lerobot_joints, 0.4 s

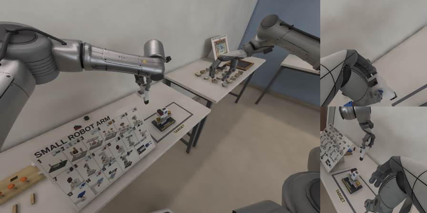R joints 67 84 -49 80 136 -78 -43, 621 -433 351, -10 25 -96, 50 85 18, 38, tips 14 23 134, 25 78 135, 7 77 136, -11 43 72. L joints 106 26 -92 91 73 -89 118, 702 -48 294, 2 1 -100, -86 -51 -2, 31, tips 15 -26 134, 26 -74 135, 7 -74 136, -12 -46 60. Torso joints 667. Base. Camera 139 -20 634, 74 -15 -66, -20 -98 0
{"right_j1.pos": 67.4, "right_j2.pos": 84.3, "right_j3.pos": -49.2, "right_j4.pos": 80.2, "right_j5.pos": 136.3, "right_j6.pos": -78.4, "right_j7.pos": -42.7, "right_grip.pos": 37, "right_thumb_x.pos": 14.1, "right_thumb_y.pos": 23.4, "right_thumb_z.pos": 133.8, "right_index_x.pos": 25.5, "right_index_y.pos": 77.7, "right_index_z.pos": 135.3, "right_middle_x.pos": 7.0, "right_middle_y.pos": 77.4, "right_middle_z.pos": 135.5, "right_ring_x.pos": -10.6, "right_ring_y.pos": 43.0, "right_ring_z.pos": 71.6, "left_j1.pos": 106.2, "left_j2.pos": 25.8, "left_j3.pos": -92.5, "left_j4.pos": 90.8, "left_j5.pos": 73.4, "left_j6.pos": -89.3, "left_j7.pos": 118.1, "left_grip.pos": 30, "left_thumb_x.pos": 14.6, "left_thumb_y.pos": -26.4, "left_thumb_z.pos": 134.0, "left_index_x.pos": 25.9, "left_index_y.pos": -73.8, "left_index_z.pos": 135.5, "left_middle_x.pos": 7.0, "left_middle_y.pos": -74.4, "left_middle_z.pos": 135.5, "left_ring_x.pos": -11.6, "left_ring_y.pos": -46.4, "left_ring_z.pos": 59.9, "t1.pos": 667.3, "forward.pos": 0.0, "left.pos": 0.0, "turn_left.pos": 0.0}

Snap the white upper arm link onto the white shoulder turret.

{"right_j1.pos": 67.4, "right_j2.pos": 84.2, "right_j3.pos": -49.2, "right_j4.pos": 80.2, "right_j5.pos": 136.3, "right_j6.pos": -78.4, "right_j7.pos": -42.6, "right_grip.pos": 36, "right_thumb_x.pos": 14.2, "right_thumb_y.pos": 23.2, "right_thumb_z.pos": 133.8, "right_index_x.pos": 25.5, "right_index_y.pos": 77.7, "right_index_z.pos": 135.3, "right_middle_x.pos": 7.0, "right_middle_y.pos": 78.2, "right_middle_z.pos": 135.5, "right_ring_x.pos": -10.6, "right_ring_y.pos": 43.0, "right_ring_z.pos": 70.8, "left_j1.pos": 109.9, "left_j2.pos": 14.1, "left_j3.pos": -90.8, "left_j4.pos": 81.2, "left_j5.pos": 77.0, "left_j6.pos": -91.9, "left_j7.pos": 119.7, "left_grip.pos": 16, "left_thumb_x.pos": 16.1, "left_thumb_y.pos": -57.4, "left_thumb_z.pos": 123.9, "left_index_x.pos": 23.9, "left_index_y.pos": -58.8, "left_index_z.pos": 131.4, "left_middle_x.pos": 6.2, "left_middle_y.pos": -58.4, "left_middle_z.pos": 129.4, "left_ring_x.pos": -11.6, "left_ring_y.pos": -46.4, "left_ring_z.pos": 59.8, "t1.pos": 667.1, "forward.pos": 0.1, "left.pos": 0.0, "turn_left.pos": 0.0}
